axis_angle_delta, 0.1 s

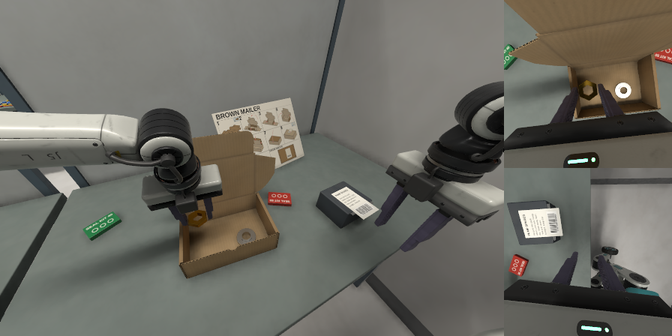R 268 -379 951, 0 0 -100, -100 0 0, 50. L 452 31 928, 28 2 -96, 4 -100 -1, 50. Base. Camera 154 -25 1276, 77 -23 -59, -28 -96 0

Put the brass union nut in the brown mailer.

right position: 0.0 0.0 0.0; rotation: 1.00 0.06 -0.01 0.1
left position: 1.3 -5.8 -0.2; rotation: -0.76 -0.61 -0.20 0.6; gripper: 4.0
base: 0.0 0.0 0.0
